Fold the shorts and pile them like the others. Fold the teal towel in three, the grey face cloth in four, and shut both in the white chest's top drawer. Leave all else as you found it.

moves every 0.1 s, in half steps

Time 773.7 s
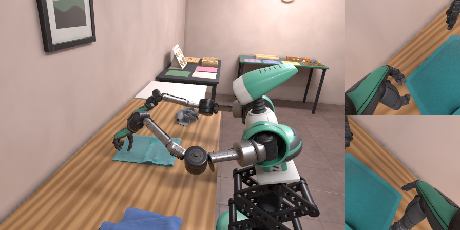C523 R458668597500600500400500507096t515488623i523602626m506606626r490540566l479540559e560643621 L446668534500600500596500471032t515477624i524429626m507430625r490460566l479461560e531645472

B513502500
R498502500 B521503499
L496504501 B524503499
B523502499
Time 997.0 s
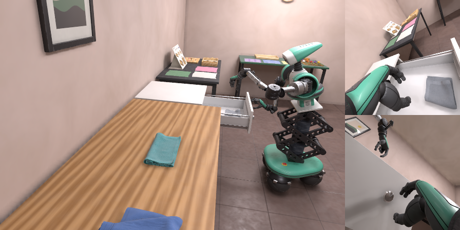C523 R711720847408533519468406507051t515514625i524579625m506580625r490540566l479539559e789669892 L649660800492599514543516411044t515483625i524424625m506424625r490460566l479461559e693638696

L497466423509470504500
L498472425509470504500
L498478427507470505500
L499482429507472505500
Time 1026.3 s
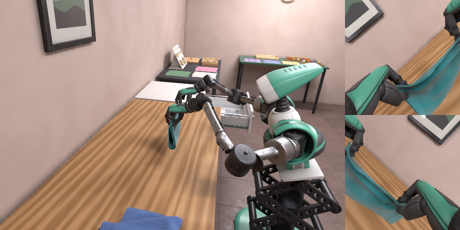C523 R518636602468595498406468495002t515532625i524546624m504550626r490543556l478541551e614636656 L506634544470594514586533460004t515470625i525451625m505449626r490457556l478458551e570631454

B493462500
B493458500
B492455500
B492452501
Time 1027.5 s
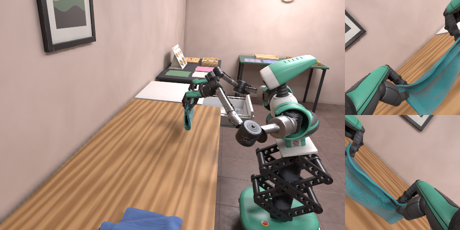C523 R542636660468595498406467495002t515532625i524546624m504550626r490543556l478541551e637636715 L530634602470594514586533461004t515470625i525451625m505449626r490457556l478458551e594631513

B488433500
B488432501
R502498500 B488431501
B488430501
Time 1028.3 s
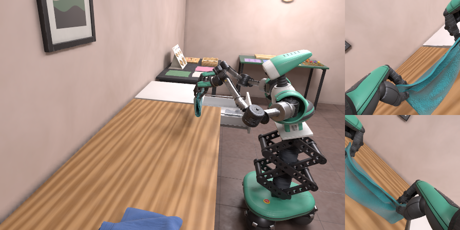C523 R561636710468595498406468495002t515532625i524546624m504550626r490543556l478541551e658636768 L550634652470594514586533461004t515470625i525451625m505449626r490457556l478458551e615631565

B488428501
B488429501
B487429501
B487429501
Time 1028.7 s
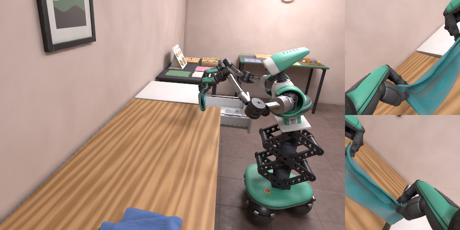C523 R573636740468595498406468495002t515532625i524546624m504550626r490543556l478541551e668636795 L562634682470594514586533461004t515470625i525451625m505449626r490457556l478458551e626631593

B488430500
B488431500
B488433500
B488434501
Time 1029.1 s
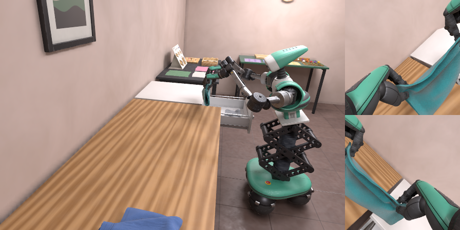C523 R583636767468595498406468495002t515532625i524546624m504550626r490543556l478541551e679636822 L572634709470594514586533461004t515470625i525451625m505449626r490457556l478458551e637631619

B489436501
B489437501
B490439500
B490441500
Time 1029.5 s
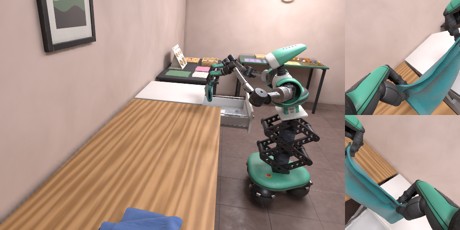C523 R593636790468595498406467494002t515532625i524546624m504550626r490543556l478541551e688636846 L582634732470594514586533461004t515470625i525451625m505449626r490457556l478458551e647631643

B490444500
B490447501
B491449501
B492452501
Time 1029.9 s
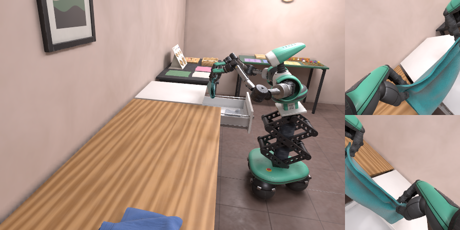C523 R600636808468595498406467494002t515532625i524546624m504550626r490543556l478541551e696636866 L589634750470594514586533461004t515470625i525451625m505449626r490457556l478458551e655631663

B492455500
B493458500
B493461500
B494464500
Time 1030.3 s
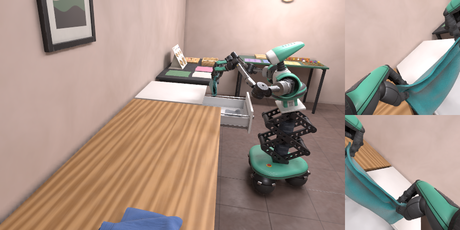C523 R607636827468595498406467494002t515532625i524547624m504550626r490543556l478541551e702636883 L596634769470594514586533461004t515470625i525451625m505449626r490457556l478458551e661631680

B494468500
B495471500
B496474500
B496478500
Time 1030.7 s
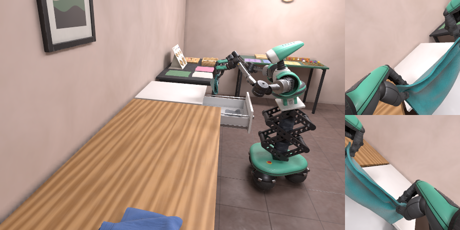C523 R612636839468595498406467494002t515532625i524547624m504550626r490543556l478541551e706636894 L601634781470594514586533461004t515470625i525451625m505449626r490457556l478458551e666631691

B497482501
B497486501
B498489500
B499493500
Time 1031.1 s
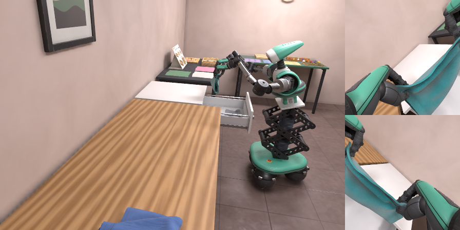C523 R614636844468595498406467494002t516532625i524547624m504550626r490543556l478541551e709636900 L603634786470594514586533461004t515470625i525451625m505449626r490457556l478458551e668631697

hold
hold
hold
hold
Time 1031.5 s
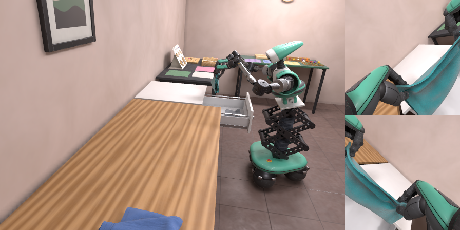C523 R614636845468595498406468494002t516532625i524547624m504550626r490543556l478541551e709636901 L603634787470594514586533461004t515470625i525451625m505449626r490457556l478458551e668631698

hold
hold
hold
hold
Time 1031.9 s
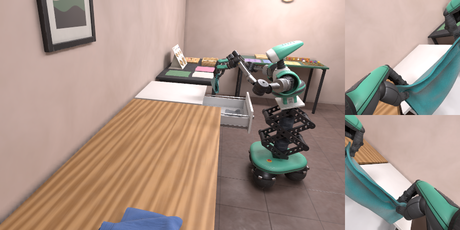C523 R614636845468595498406467494002t516532625i524547624m504550626r490543556l478541551e709636901 L603634787470594514586533461004t515470625i525451625m505449626r490457556l478458551e668631698

hold
R500512502500500502500 L500512502500500502500
R498528502499500504500 L498528502501500504500
R497538505499500506500 L496540503503502505500
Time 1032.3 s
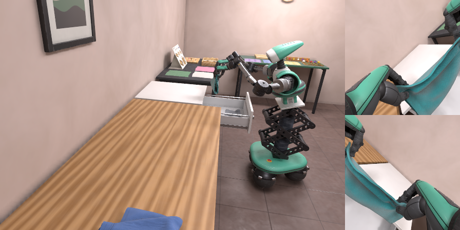C523 R614638845466594498406466494002t516532625i524547624m504550626r490543556l478541551e710637901 L603637787469594514586534461004t515470625i525451625m505449626r490457556l478458551e669632697

R496540503499500506500 L495540503503502505500
R496540503501502506500 L495540505503502505500
R495542505500502508500 L495542505503500505500
R495544505500500508500 L495544503504500507500
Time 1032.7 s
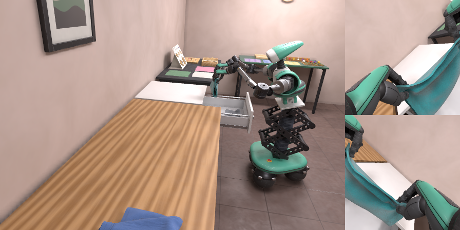C523 R613646846462592498408462495002t515532625i524547624m504550626r490543556l478541551e713642903 L602645788466592516584538462004t515470625i525451625m505449626r490457556l478458551e670637695

R495546505500500508500 L495546503502500508500
R495546505500500508500 L493546505502502508500
R495548505500502508500 L493548505504502507500
R495548505500502508500e515518505 L493550505504502507500e509520492
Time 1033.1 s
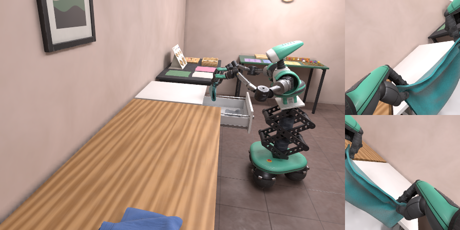C523 R611656847457590498410457495002t515532625i524547625m504550626r490543556l478541551e716647904 L600654789461590518582543462004t515469625i525451625m505449627r490457556l478458551e671642694

R493550505500502508500e515516505 L493550504504500507500e509520492
R493550505500500510500 L493550504504500509500e509522494
R493550505500500510500 L495552505506500511500
R495552505500500510500 L495552505504502511500
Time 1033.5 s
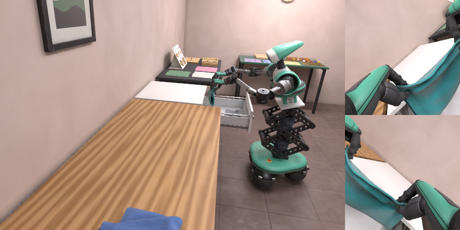C523 R610666848451587498413451496002t515532625i524547625m504550626r490543556l478541551e719650905 L598665790456587521579549463004t515469625i525451625m505449627r490457556l478458551e673646693

R493552505498502513500 L495552505504502509500
R493552505498502513500 L493552504504500509500
R493550505500500512500 L493552505506500511500
R493548505500500510500 L491550504506500511500
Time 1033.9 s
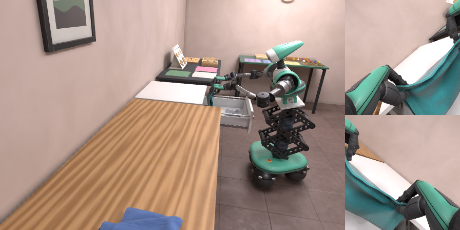C523 R608677849445583498417445496001t515532625i525547625m504551626r490543556l478541551e722657904 L596675791450583524575555464004t515469625i525451625m505448627r490457556l478458551e675653693

R491546506500500510500 L491548504504500509500
R491546506498502511500 L489546504504500509500
R489546504500502510500 L489544504504502509500e506526509
R487544505500502508500 L487542505504502507500e504524509
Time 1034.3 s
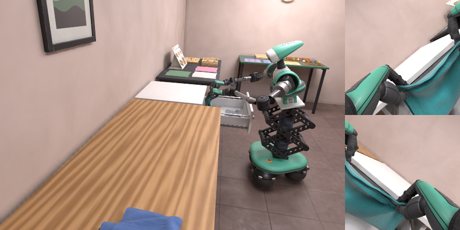C523 R606687850439579497421439497001t515533625i525547625m504551626r490543556l478541551e724663902 L594685792445579526571561466004t515469625i525451625m505448627r490457556l478458551e677660695

R485540505500500508500 L485540505504500507500e504524511
R485538505500500508500 L485540505504500507500
R485534505500502508500 L485536505504500507500
R487534505500502508500 L484534503503500505500
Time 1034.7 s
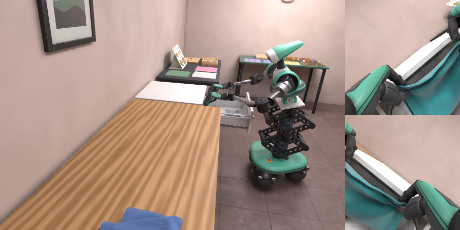C523 R603694851435576498424435497001t515533625i525547625m504551626r490543556l478541551e725669899 L590693793442576528568565467004t515469625i525451625m505448627r490457556l478458551e678665698

R487530505e499520486 L484530503503500505500
R493520504501500504500e498508492 L490518502
Re497502496
L500498500
